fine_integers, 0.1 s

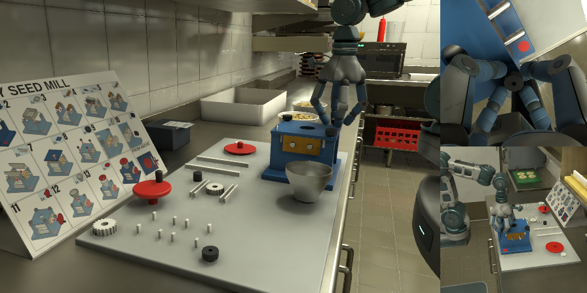R 349 -209 1002, 0 0 -100, -98 -22 0, 32, tips 0 -25 157, 25 0 157, 0 25 157, -26 0 157. Base. Camera 308 717 1199, 35 -89 -30, -93 -37 1
34923,-20939,100200,-24523,19579,24,3177,0,-2547,15712,2522,0,15723,0,2530,15724,-2553,0,15747,0,0,0

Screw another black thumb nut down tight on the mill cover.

34920,-20944,100192,-28420,13315,37,3216,0,-2563,15710,2477,0,15719,0,2558,15721,-2540,0,15743,-1,0,1
